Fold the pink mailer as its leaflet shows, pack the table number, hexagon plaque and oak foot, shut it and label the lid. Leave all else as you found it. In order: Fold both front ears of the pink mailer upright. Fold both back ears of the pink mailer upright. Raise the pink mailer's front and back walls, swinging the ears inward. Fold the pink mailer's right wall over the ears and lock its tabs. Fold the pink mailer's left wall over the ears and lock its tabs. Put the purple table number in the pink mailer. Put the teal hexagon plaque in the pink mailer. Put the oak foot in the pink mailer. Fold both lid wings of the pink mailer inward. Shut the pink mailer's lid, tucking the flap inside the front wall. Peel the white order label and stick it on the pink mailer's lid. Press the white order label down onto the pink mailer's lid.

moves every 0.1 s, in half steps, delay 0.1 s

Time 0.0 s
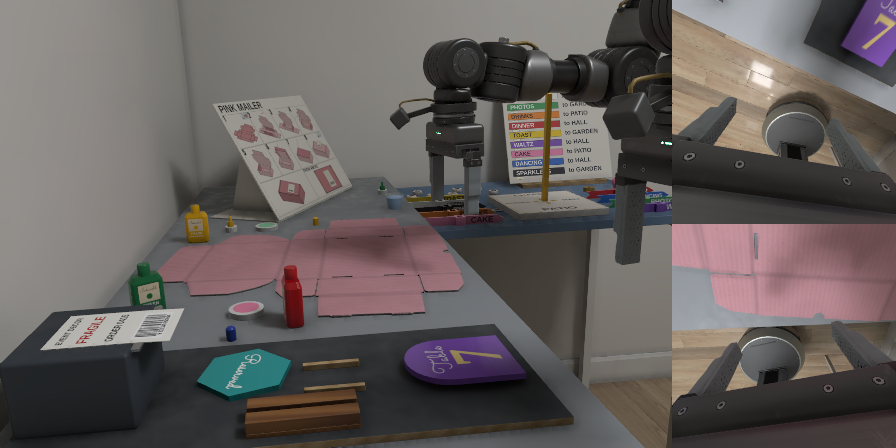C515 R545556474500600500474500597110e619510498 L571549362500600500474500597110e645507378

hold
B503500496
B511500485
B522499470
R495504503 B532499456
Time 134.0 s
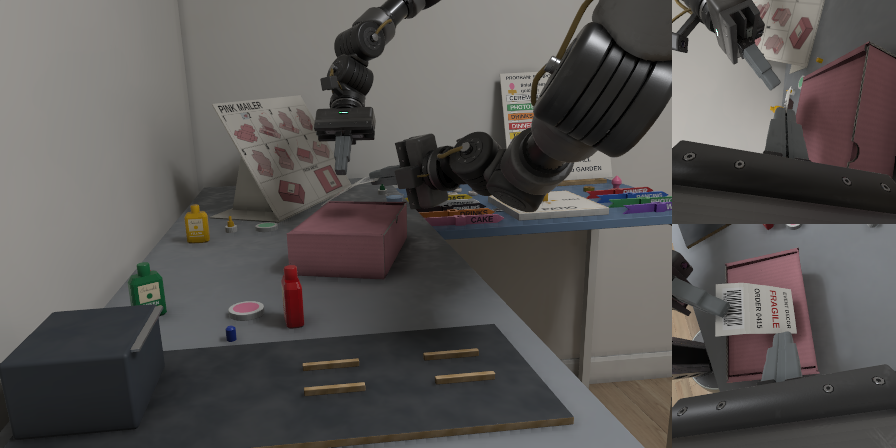C515 R500546512487577437402500520000e552454583 L515547496432518571520598495000e564510389

R498504487 L501510503
R494510473 L501522503500502500500
R492512466 L500524500
R492510466e481506479 L499520497
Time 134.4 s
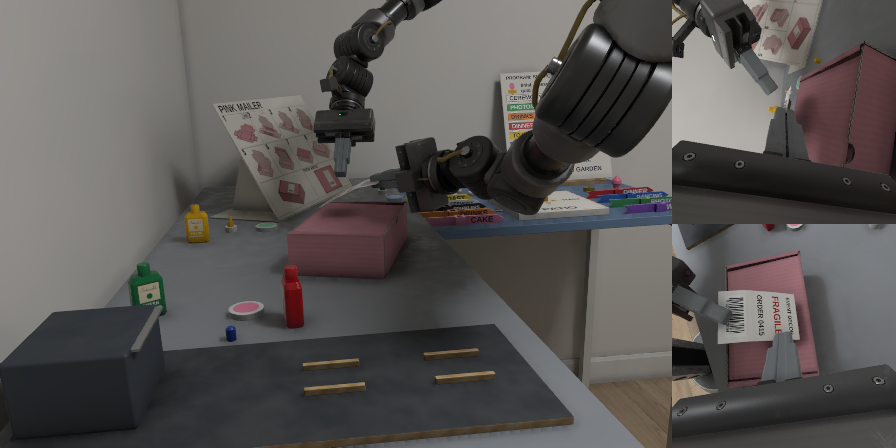C515 R500547510487577437402500520000e551455581 L515549497432518571520598495000e565510390

R494510467 L503518499497500495500
R493510468 L507518498495500488500
R495512469 L507520498495500484500
R495514471 L505520497494500479500
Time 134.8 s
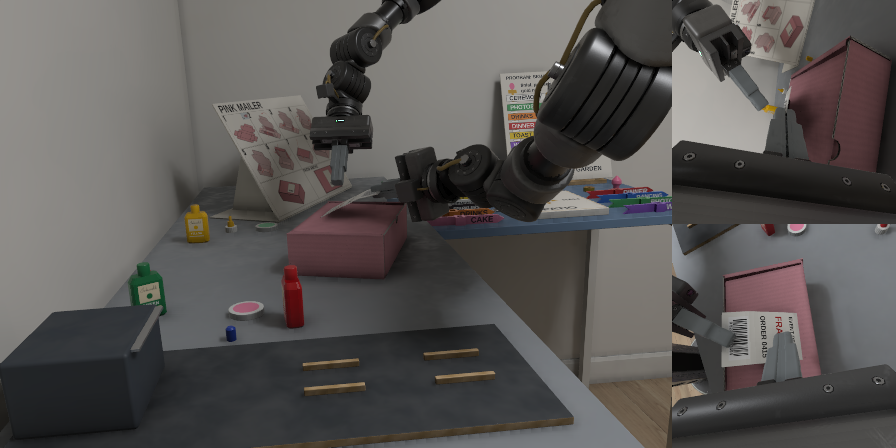C515 R499550503487577437402500520000e547457576 L515553496433520571523597494000e566511391

R496530480 L505518497492500479500
R498546493 L503514499494500479500
R500544500 L504510501496500486500
R499534502
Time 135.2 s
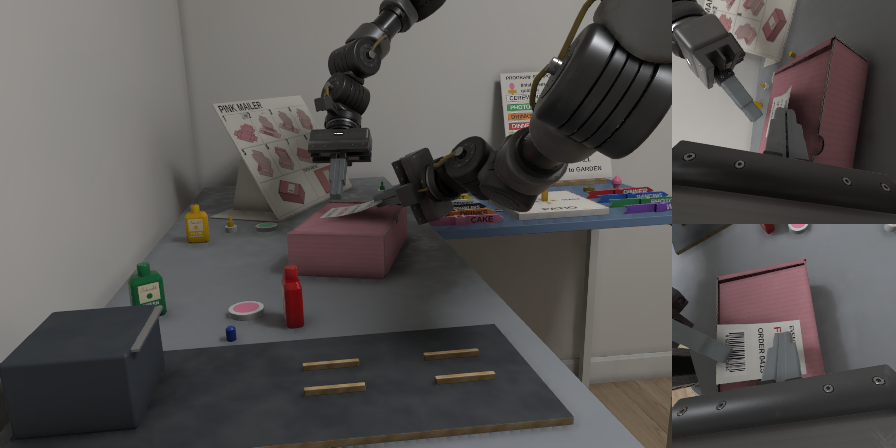C515 R498556498488577437402500520000e546462572 L517557496438535570539592489000e564510388

R500522500
R503512499 L501498498
R500508500
hold
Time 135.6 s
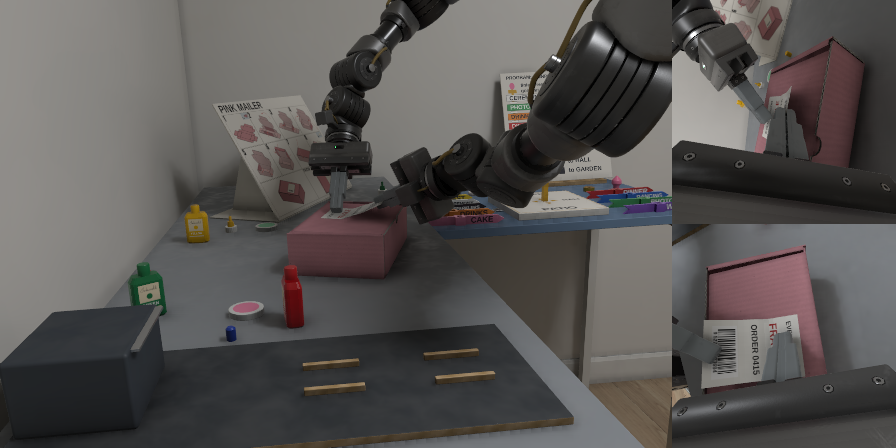C515 R498561498487576437402500520000e546466570 L517558496438537570541591488000e563510388

hold
L500500500500500500513
hold
hold
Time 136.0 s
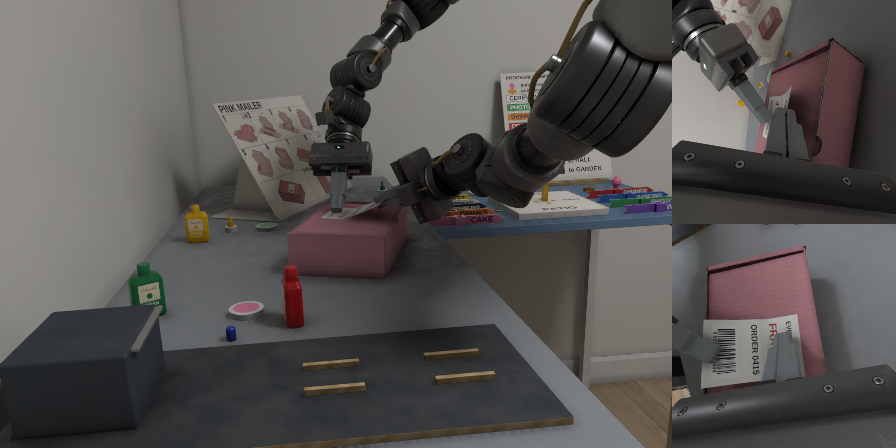C515 R498561498487576437402500520000e546466570 L517558496438537570541591488000e563510388

hold
hold
hold
hold
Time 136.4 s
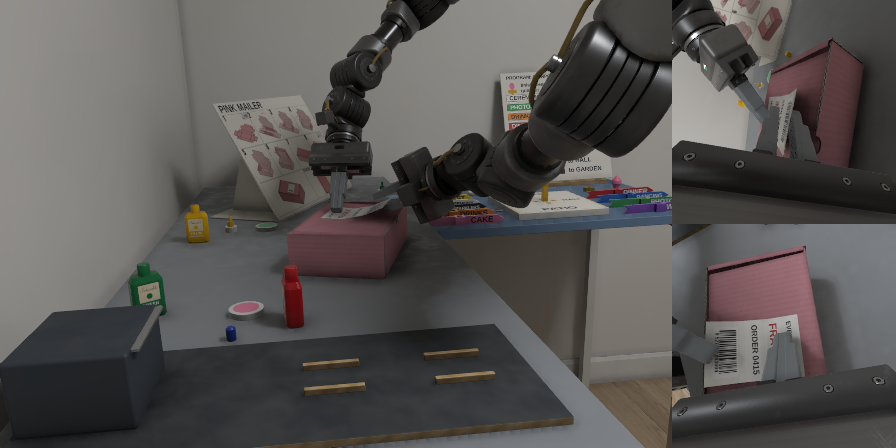C515 R498561498487576437402500520000e546466570 L517558496438537570541591488013e563510388

hold
L503500497
L514500494
L528498490
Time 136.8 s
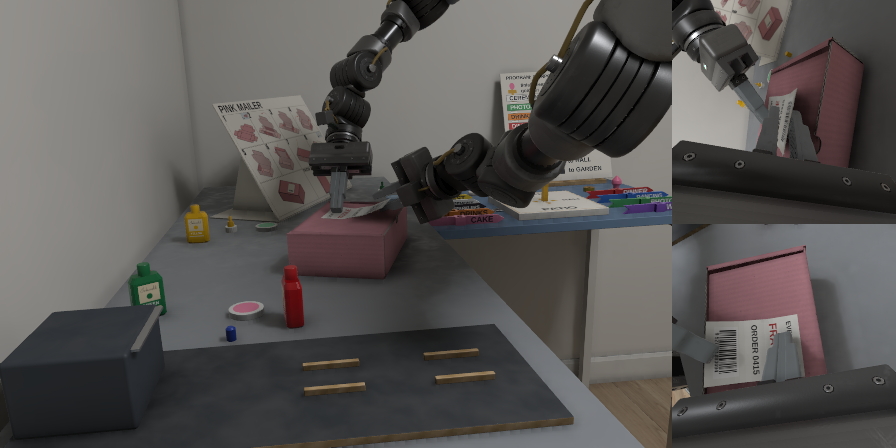C515 R498561498487576437402500520000e546466570 L517557496438537570541591488013e564510388

L540496487e511506485
L553494485
L564488483
R503500499 L562480476
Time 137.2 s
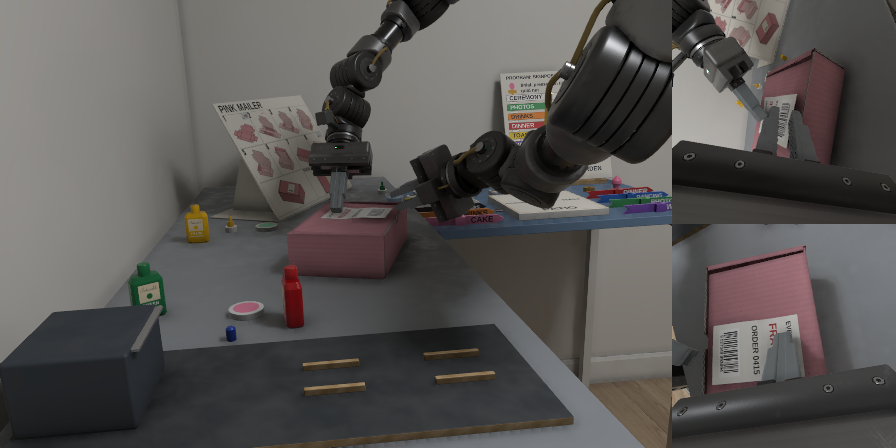C515 R498561498487576437402500520000e546466569 L526556493438537570541591488013e567512384

R507488498 L546472468
R521482494 L532466464
R544486487e514490523 L532464464
R551500485e515498518 L532462466
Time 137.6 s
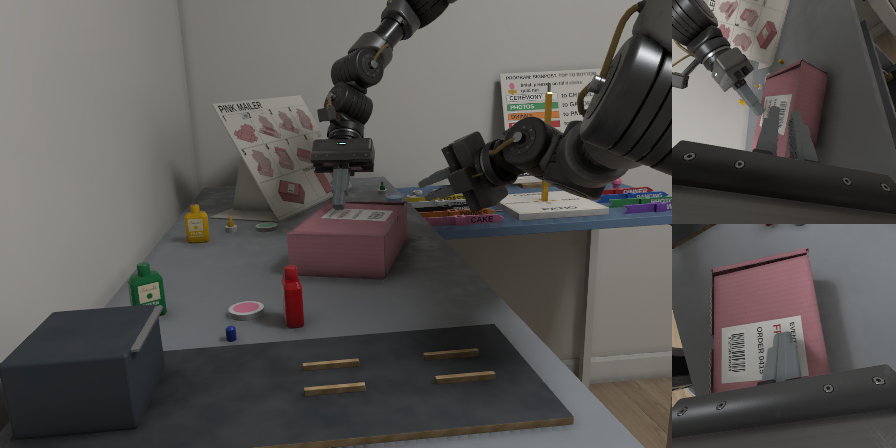C515 R499560498487577437402500520000e547464572 L536552488438537569541590488013e571513377

R530512493 L529460467
R511520497 L527462469
R501518498 L525462468e507498471
R501510498 L519472474
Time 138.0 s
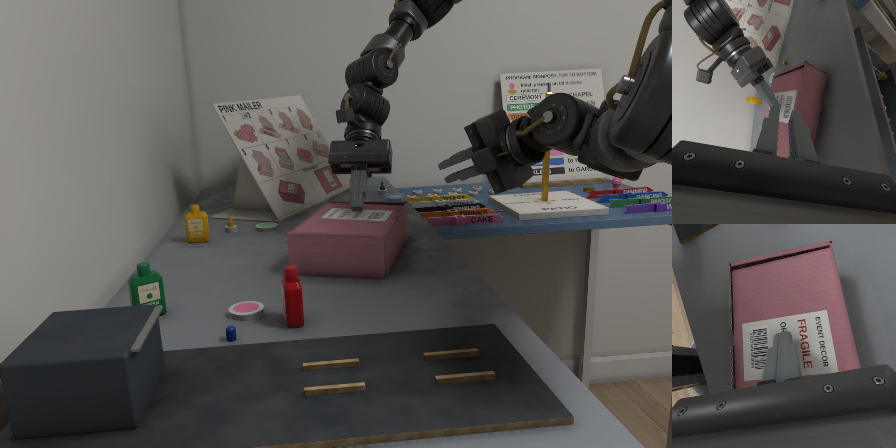C515 R507561496487577437402500520000e549466573 L544542480438537570541591488013e574513369

R502508501 L510486488
R504500499
R509488499 L497500501
R523480493
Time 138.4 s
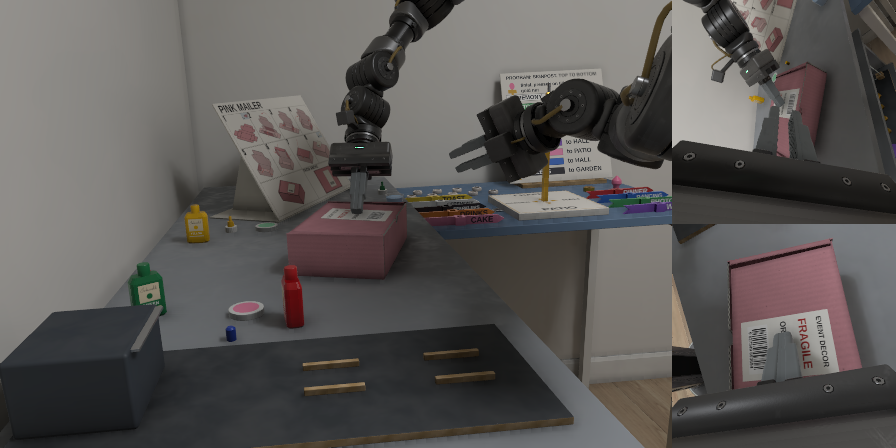C515 R507561496487577437402500520000e549466573 L547538476438537570541591488013e575513367

R547486485
R550500487
R532512491
R509518497
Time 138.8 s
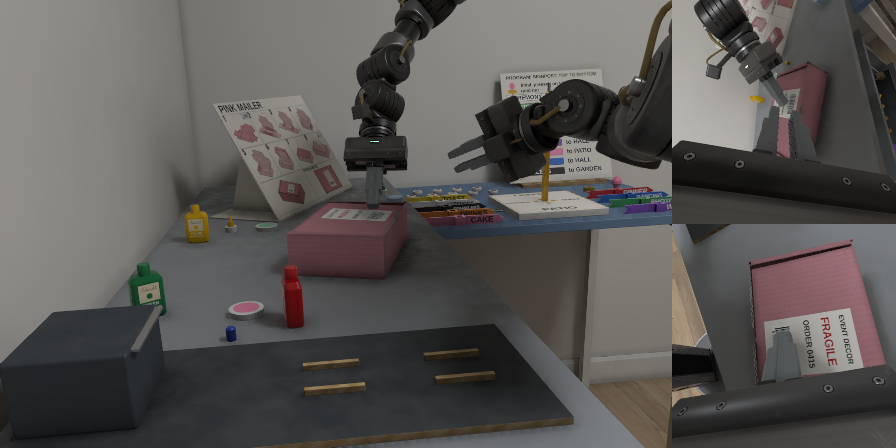C515 R515559493487577437402500520000e552466577 L546538476438537570541591488013e575513367

R501518498
R498510499
hold
hold
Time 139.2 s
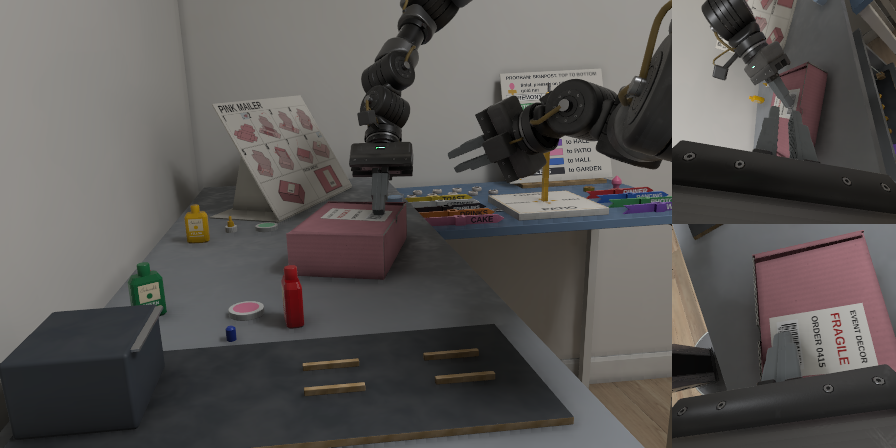C515 R516562493487577437402500520000e553467576 L546538476438537570541591488013e575513367

hold
hold
hold
R500482500 L503494490500500500527
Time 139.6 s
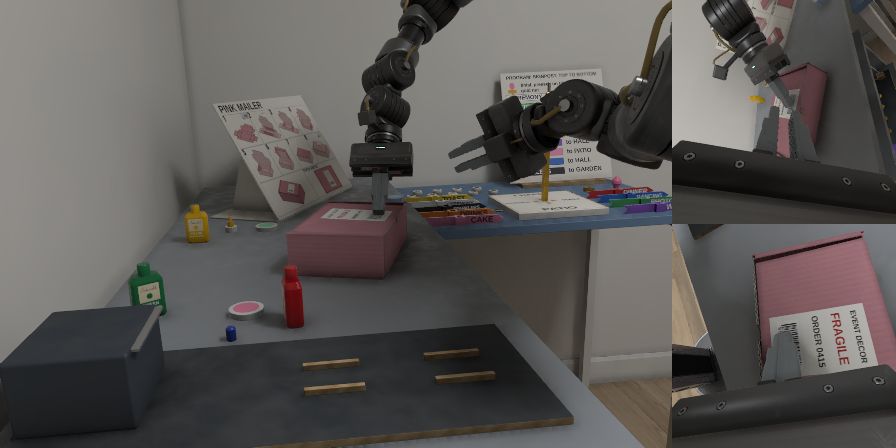C515 R516562493487576437402500520000e553468576 L546538476438537570541591488013e575513367

R502458507500500500540e498468518 L504486480
R508452540500500500500 L505484477
R519460578 L507484477
R527466595 L509484478
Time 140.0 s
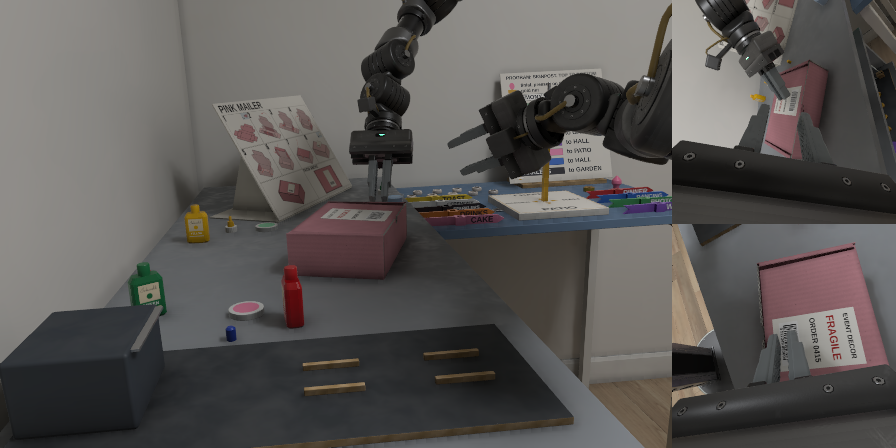C515 R517555497487577437402500520017e554462581 L547536473438537570541591488040e575513364

R526466596 L509484480
R524468596 L507486477
R523468593e556454549 L506486475
R525468594e554456542 L506484475
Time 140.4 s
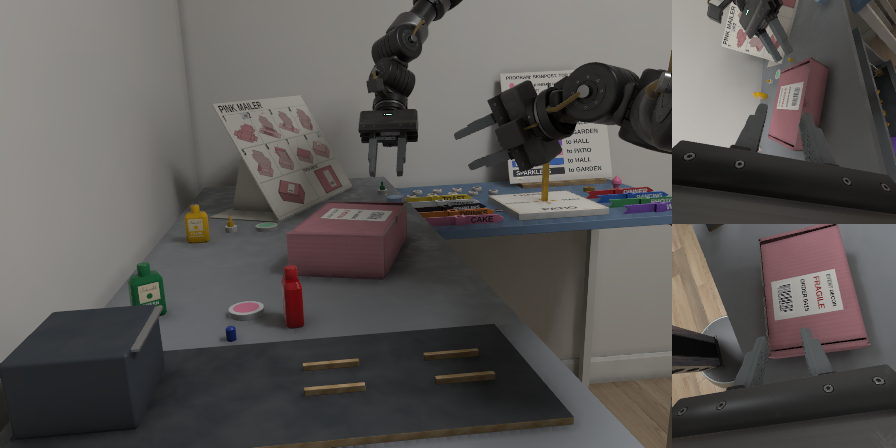C515 R522549515487577437402500520040e566453594 L549533469438537570541591488040e577512359

R525466594 L508484475
R523466593 L509484480
R522470589 L507486479
R514482555
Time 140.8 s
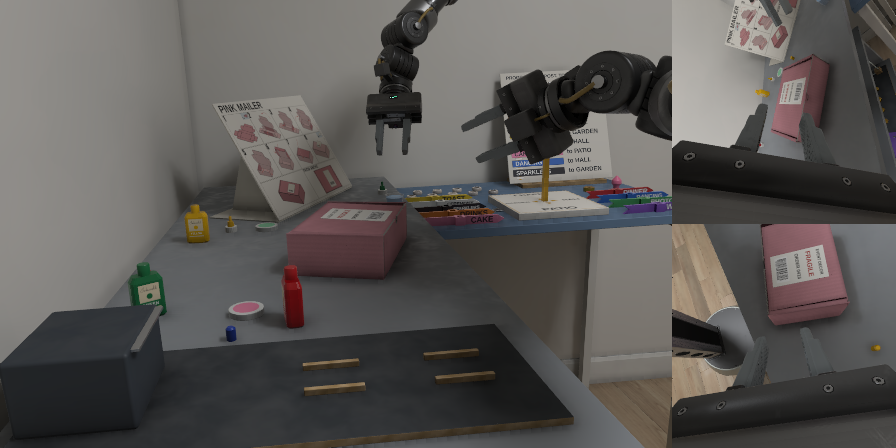C515 R527540538487577437402500520040e579444603 L550529463438537570541591488040e579511354

R505496516 L499498496
R498500499
hold
hold
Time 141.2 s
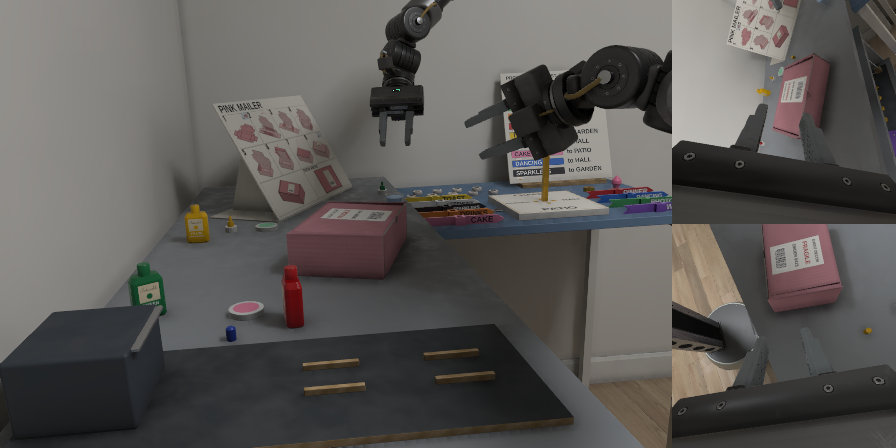C515 R529538545487577437402500520040e583442605 L551528461438537570541591488040e579510353

hold
L504500501
hold
hold
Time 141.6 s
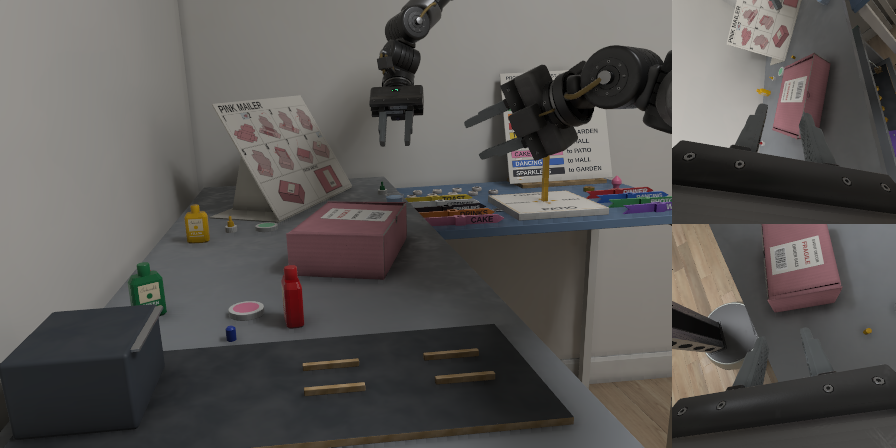C515 R529538545487577437402500520040e583442605 L551528461438537570541591488040e579510353

hold
hold
hold
hold
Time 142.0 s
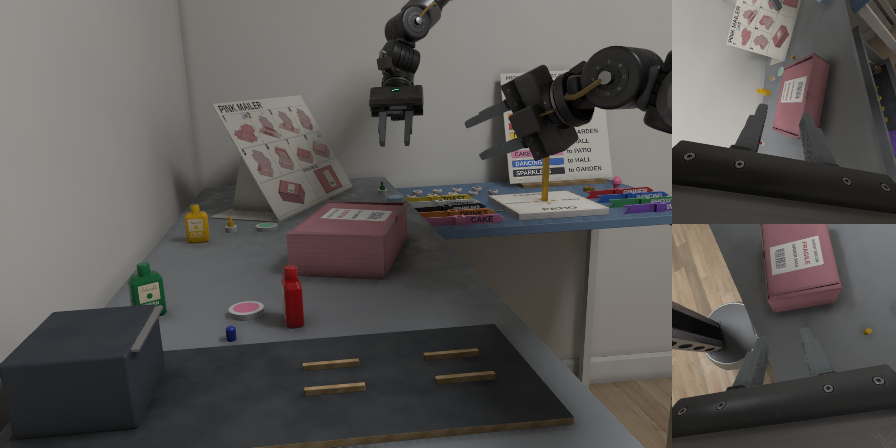C515 R529538545487577437402500520040e583442605 L551528461438537570541591488040e580510353

hold
R500500500
hold
hold
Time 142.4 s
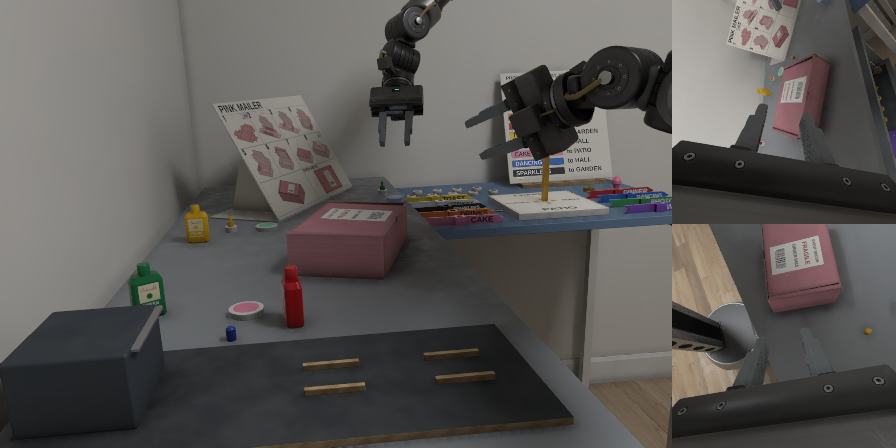C515 R529538545487577437402500520040e583442605 L551528461438537570541591488040e580510353

hold
hold
hold
hold
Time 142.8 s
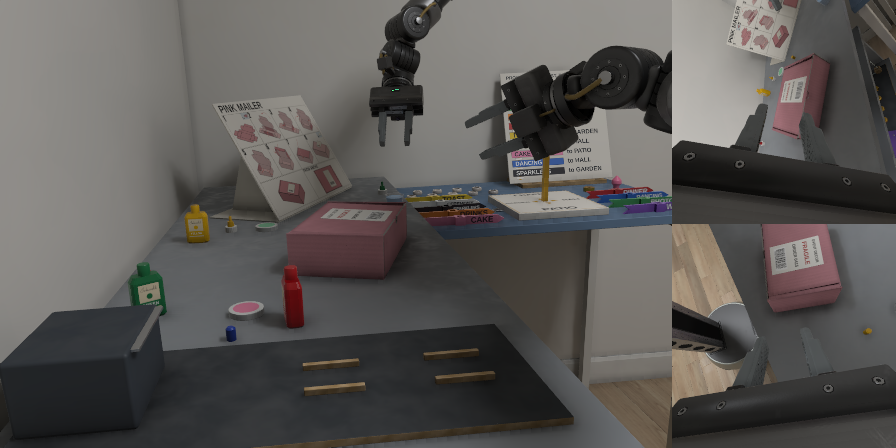C515 R529538545487577437402500520040e583442605 L551528461438537570541591488040e580510353

done
